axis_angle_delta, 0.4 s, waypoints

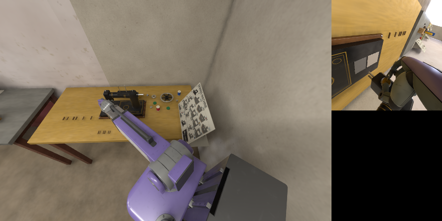R 752 -163 950, 48 -78 -40, 71 61 -34, 0, tips 18 34 104, 19 62 104, 7 33 71, -8 29 64, -17 31 57. Base. Head -55 52. Camera -1 109 1669, 35 -50 -79, -82 -58 0

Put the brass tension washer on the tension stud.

position: 0.0 0.0 0.0; gripper: 0.2; thumb: 0.0 -0.2 0.0; index: 0.0 0.2 0.0; middle: 0.0 0.0 0.0; ring: -0.1 0.0 0.0; little: 0.1 0.0 0.0
base: 0.0 0.0 0.0
